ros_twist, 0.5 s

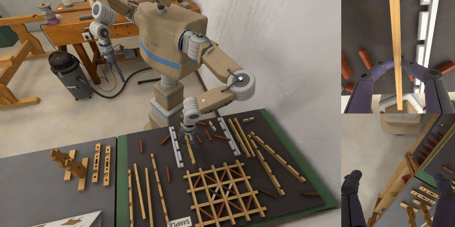R 345 -24 338, 0 0 -100, 0 100 0, 126, tips 0 -74 146, 0 74 147. L 243 459 88, 1 -1 -100, 88 -48 1, 5, tips 0 10 145, 0 -11 146. Base. Camera 562 733 881, -37 -48 -79, -76 65 -4

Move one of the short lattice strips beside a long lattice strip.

right_twist: {linear: {x: 0.001, y: 0.000, z: 0.000}, angular: {x: 0.00, y: 0.00, z: 0.00}}
right_gripper: {position: 0.126}
right_thumb: {thumb_x: 0.000, thumb_y: 0.000, thumb_z: 0.000}
right_index: {index_x: 0.000, index_y: 0.000, index_z: 0.000}
left_twist: {linear: {x: 0.193, y: -0.129, z: 0.006}, angular: {x: 0.00, y: 0.00, z: 0.10}}
left_gripper: {position: 0.000}
left_thumb: {thumb_x: 0.000, thumb_y: 0.000, thumb_z: 0.000}
left_index: {index_x: 0.000, index_y: 0.000, index_z: 0.000}
cmd_vel: {linear: {x: 0.000, y: 0.000}, angular: {z: 0.000}}
